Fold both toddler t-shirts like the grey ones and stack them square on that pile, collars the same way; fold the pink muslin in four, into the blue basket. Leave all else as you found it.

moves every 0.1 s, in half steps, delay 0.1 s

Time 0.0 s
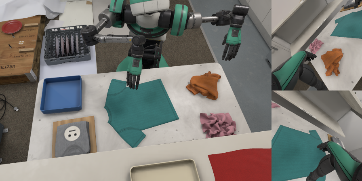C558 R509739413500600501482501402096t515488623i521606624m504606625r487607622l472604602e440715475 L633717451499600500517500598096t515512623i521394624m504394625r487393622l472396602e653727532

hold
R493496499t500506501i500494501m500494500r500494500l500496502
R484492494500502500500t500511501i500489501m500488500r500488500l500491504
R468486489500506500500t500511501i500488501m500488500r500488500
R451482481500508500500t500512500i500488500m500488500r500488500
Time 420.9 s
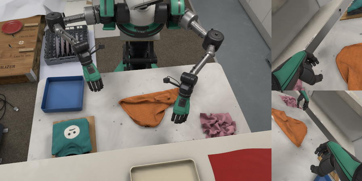C558 R456737402500600500546500411040t515520624i521574625m504574625r487575621l472577609e390703487 L556746361500600500526500597036t515479625i521427626m504427626r488427622l473425610e612704454

R547528482500532500500 L463516497500496500500
R545528483500532500500 L463518497500496500500
R543528484500532500500 L463518497500496500500
R541530485498534501500e531504448 L463520497498496501500
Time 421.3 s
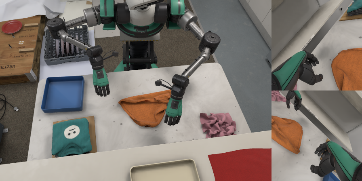C558 R466743398500600500524500403040t515520624i521574625m504574625r487575621l472577609e395705476 L548749360500600501522499597036t515479625i521427626m504427626r488427622l473425610e607705451

R541532487498534501500 L463520497498496501500
R539532488497532499500 L465522497500496500500
R539536488499532498500 L466524498499496498500
R537540489500532500500 L468528498499496498500
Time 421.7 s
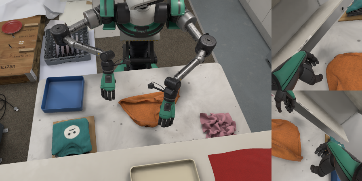C558 R475750395500600500499500400040t515520624i521574625m504574625r487575621l472577609e402707465 L540754359500600500519500598036t515479625i521427626m504427626r488427622l473425610e601707448

R535540490500532500500 L470528497500496500500
R533536491500528500500 L472526498
R528532493500524500500 L475524499498498501500
R519524498500518500500 L482518500e485500496
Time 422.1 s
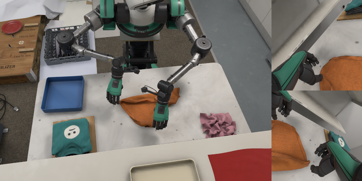C558 R483758393500600500476500403040t515520624i521574625m504574625r487575621l472577609e411711455 L534760359500600501517499599036t515479625i521427626m504427626r488427622l473425610e595710446

R513516498500512500500 L489512501500498500500e489498496
R506508499
R503504501500502500500 L498502501
hold
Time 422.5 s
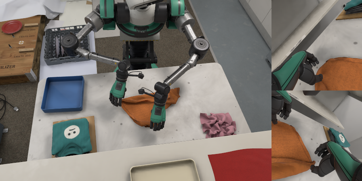C558 R486763392500600500467500406040t515520624i521574625m504574625r487575621l472577609e416713452 L531764359500600500515500599036t515479625i521427626m504427626r488427622l473425610e593710445

L498498501
hold
hold
R501502502 L501502502
R501506502 L501504502502500499500
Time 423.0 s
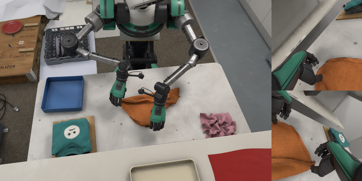C558 R486762392500600500466500406040t515520624i521574625m504574625r487575621l472577609e416713452 L531763358500600500515500599036t515479625i521427626m504427626r488427622l473425610e593710445

R498514501503500501500 L500508500506500499500
R498518501504500500500 L499510498508500498500
R500520500504500498500 L500512500508500498500
R500518500 L500512500508500498500
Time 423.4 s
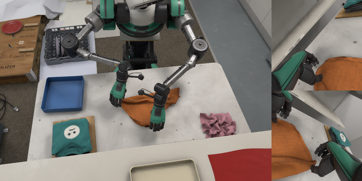C558 R486765393500600502466502406040t515520624i521574625m504574625r487575621l472577609e416714452 L531765359501600504515496599036t515479625i521427626m504427626r488427622l473425610e591711445

R501514502502500499500 L498508501
R501510502 L500504500502500499500
L503502501502500499500
hold
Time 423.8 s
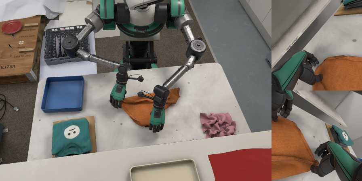C558 R486769393501600503466503406040t515520624i521574625m504574625r487575621l472577609e416716452 L531767359501600508516492598036t515479625i521427626m504427626r488427622l473425610e589712444

hold
R498498501
L498500501
R500504500 L498504501
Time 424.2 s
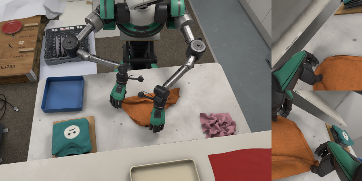C558 R486769393501600503466503406040t515520624i521574625m504574625r487575621l472577609e416716452 L531767359502600509515491598036t515479625i521427626m504427626r488427622l473425610e589712444

R500508500 L500508500
R500512500 L501508502
R501510502 L501506502
R501508502 L500504500
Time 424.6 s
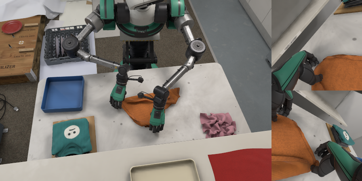C558 R486771393501600503466503406040t515520624i521574625m504574625r487575621l472577609e416717452 L531769359501600509516491598036t515479625i521427626m504427626r488427622l473425610e589712444

R501506502 L500502500
R500506500 L501502502
R500506500 L501504502
hold
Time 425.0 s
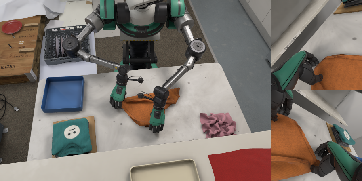C558 R486772393501600503466503406040t515520624i521574625m504574625r487575621l472577609e417717452 L531769359501600508516492598036t515479625i521427626m504427626r488427622l473425610e589713444

L500506500t500500499
Rt500499500 Li500501499
hold
hold
hold
Rt500499501 L501506502
Li500499501
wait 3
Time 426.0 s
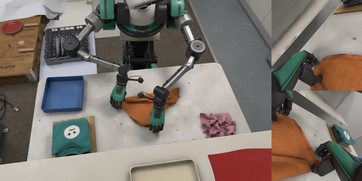C558 R486772393501600503466503406040t515520625i521574625m504574625r487575621l472577609e417717452 L531770359501600508516492598036t515479624i521428625m504427626r488427622l473425610e589713444

Rt500502500i500499500r500495500l500496500 Lt500498500i500501500m500501500r500501500l500501500
R501506502t501508499i500496500m500498500r500494500l500494500 L501506502t501494499i500503499m500502499
R502506504t501518496i500491499m500495499 Lt501488498i500506499m500504499r500503500l500503500
Rt503527492i499486497m500492498r500497500 L502506504t502483496i500510498m500506498
R499504503t503528490i499485496m500491498r500497500l500497500 Lt501482495i500510498m500506499r500506500l500506500
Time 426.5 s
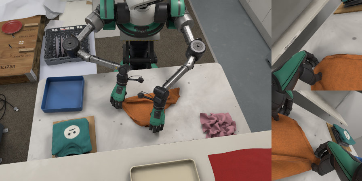C558 R486772393501600503466503406025t516530623i521569625m504571625r487569621l472571609e417717452 L531770359501600508516492598025t516471623i521432625m504430625r488429622l473427610e589713445

R500504504t502517494m500493498r500496500l500496500 L500504504t502481493i500512497m500507498r500506500l500506500
Rt500507498i500493498m500495499r500495500l500495500 L500502504t501487496i500509498m500506499r500507500l500506500
R502502504t500503500i500494499m500497500r500495500l500495500 L502502504t500494499r500505500l500505500
R502504504m500497500r500496500l500496500 L501502502m500503500r500504500l500504500
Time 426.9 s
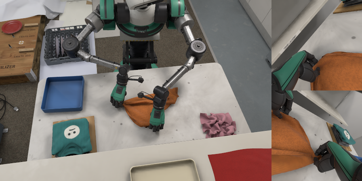C558 R486772394501600503466503406002t517546618i520562623m504564623r487565621l472567609e416718452 L531770360502600508515492598002t517456619i521440623m504438623r488436622l472434610e590713445

Ri500494499r500497500l500497500 L501504502t500497500i499506499r500504500l500504500
R502506504t500506498i500492498m500496499r500497500l500497500 L500506504t500496499i499507499m500502501r500504500l500504500
Rt500505498
R502506504t501511496i500489497m501495499 L502506504t501492497i500509498m500503500r500503500l500503500
